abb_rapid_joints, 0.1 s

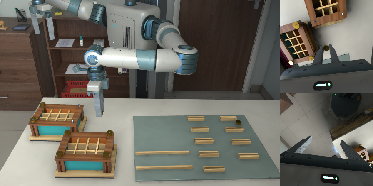R joints 119 54 -88 121 -62 102 -110, 453 -271 310, 0 0 -100, 0 100 0, 128. L joints 96 50 -91 105 -85 93 -3, 592 293 135, -1 0 -100, -84 -54 1, 25. Torso joints 592. Base. Camera 1204 1005 801, -66 -53 -52, -63 77 1
T_ROB_R: MoveAbsJ [119.2,54.1,-88.2,121.1,-61.8,102.4,-109.6], vmax, fine, tool0;
T_ROB_R: g_MoveTo 128.0;
T_ROB_L: MoveAbsJ [96.2,50.1,-91.1,104.6,-85.1,92.7,-2.8], vmax, fine, tool0;
T_ROB_L: g_MoveTo 24.7;
Set_torso [591.9];
Set_base [0.0,0.0,0.0];

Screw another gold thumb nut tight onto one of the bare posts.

T_ROB_L: MoveAbsJ [95.9,41.5,-91.1,95.0,-85.5,92.5,4.7], vmax, fine, tool0;
T_ROB_L: g_MoveTo 14.9;
Set_base [-0.1,0.0,0.0];
